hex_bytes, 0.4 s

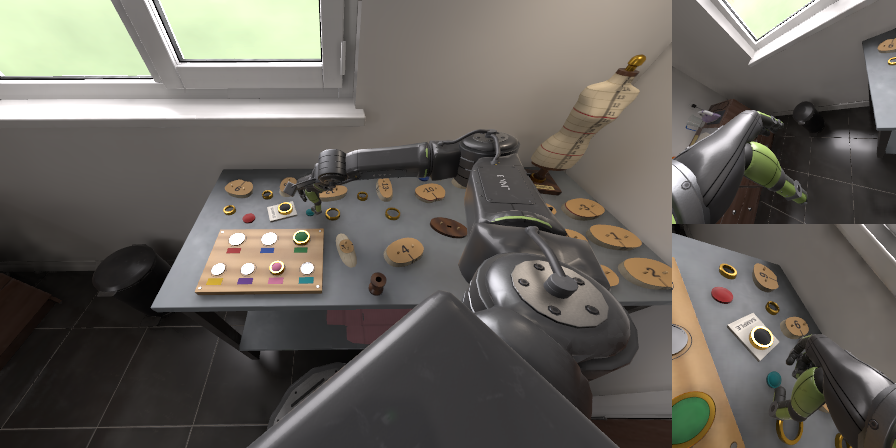R -80 492 493, 0 100 -1, -59 1 81, 22, tips 17 21 107, 17 73 107, 7 43 74, -10 40 66, -21 39 59. L -573 161 13, 0 100 0, 57 0 -82, 96, tips 15 12 123, 21 -106 124, 4 -106 125, -13 -107 122, -28 -104 102. Base. Head -35 49. Camera 522, 0 76 65, 100 0 0

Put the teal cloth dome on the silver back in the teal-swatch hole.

7FE80698A800800800C3E800800800800800800800800800800800800800800800800800800800800800000800800800800800800800800800800800800800800800800800800800800
